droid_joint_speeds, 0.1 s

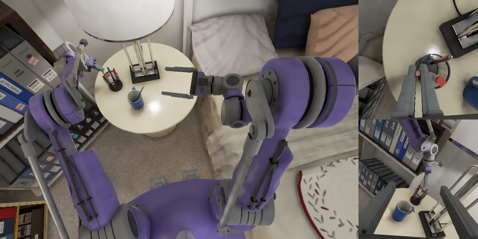R joints 14 19 154 81 76 63, 399 -51 381, 44 87 -21, 86 -34 37, 80. L joints 12 64 115 20 69 144, 701 265 149, 31 -24 -92, -34 -93 13, 7. Torso joints 292. Camera 13 -12 975, 35 -8 -93, -22 -98 0

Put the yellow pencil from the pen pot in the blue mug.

[0.00, 0.00, 0.00, 0.00, 0.00, 0.00, 0.00, 0.02, -0.15, -0.03, 0.04, -0.03, -0.04, 1.00, 0.000]
